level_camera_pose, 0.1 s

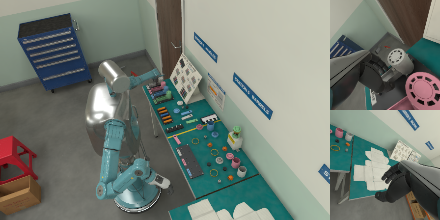R -91 1206 595, 1 100 0, 94 -1 -34, 38, tips 15 20 125, 21 73 125, 4 73 125. L -201 1501 1860, 2 100 1, 34 0 -94, 38, tips 15 -20 124, 21 -73 125, 4 -73 125. Base. Camera 1536, -5 71 70, 100 7 0
R477802399501600500594499466038t500500500i500500500m500500500 L450875715502600501534500406038t500500500i500500500m500500500 B500500500

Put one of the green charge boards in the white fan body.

Rt500499500 L450871712502600501531500405027t500494500i500506500m500506500
